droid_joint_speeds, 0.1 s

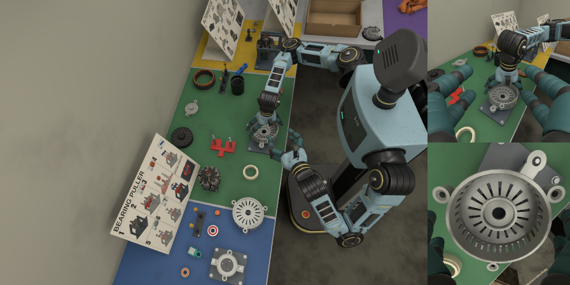R joints 61 47 -72 120 -111 97 51, 396 -151 83, 2 -2 -100, -95 -31 -2, 112, tips 19 -79 123, 19 79 123, -19 79 123, -19 -79 123. L joints 13 23 0 144 -98 79 -105, 370 50 330, 29 -93 -24, -95 -31 5, 61, tips 19 39 131, 19 -39 131, -19 -39 131, -19 39 131. Torso joints 707. Base. Camera 512 510 1198, 10 -47 -88, -99 1 -12

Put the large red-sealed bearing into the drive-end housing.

[0.29, 0.01, 0.03, 0.02, 0.10, 0.30, -0.58, 0.00, 0.000, 0.000, 0.000, 0.000, 0.000, 0.000, 0.000, 0.000, 0.000, 0.000, 0.000, 0.000, -0.25, 0.16, 0.18, -0.24, -0.29, -0.09, -0.24, 0.45, 0.000, 0.000, 0.000, 0.000, 0.000, 0.000, 0.000, 0.000, 0.000, 0.000, 0.000, 0.000, 0.000, 0.000, 0.000, 0.00]
